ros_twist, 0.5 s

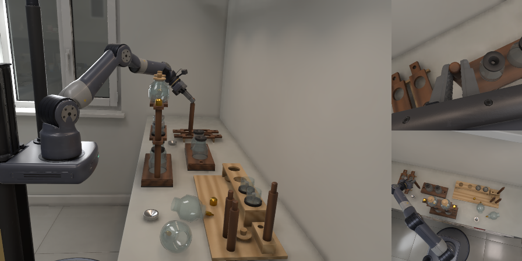R 603 468 1103, 72 -17 -67, -21 -98 1, 15. Base. Camera 447 -1131 1399, 11 95 -28, 99 -10 5

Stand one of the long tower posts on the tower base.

twist: {linear: {x: 0.000, y: 0.075, z: -0.052}, angular: {x: -0.01, y: -0.06, z: 0.03}}
gripper: {position: 0.009}
cmd_vel: {linear: {x: 0.000, y: 0.000}, angular: {z: 0.000}}
